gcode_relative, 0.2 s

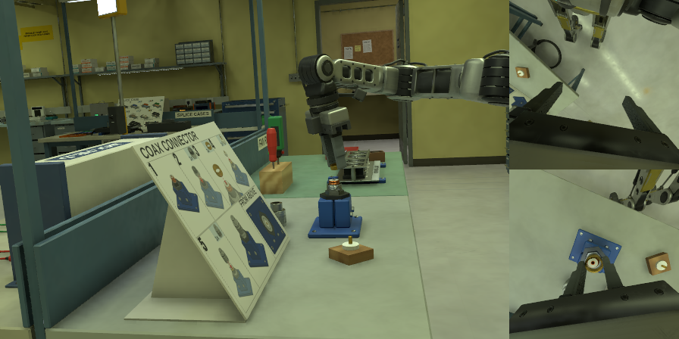R 306 -455 154, -18 1 -98, 2 100 0, 31. L 246 133 379, 0 0 -100, 0 100 0, 110. Camera 955 638 347, -38 -91 -15, -92 39 -7

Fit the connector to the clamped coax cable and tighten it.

T1 G91 G1 X8.5 Y-2.9 Z-10.1 A0.0 B0.7 C0.8 S18.9
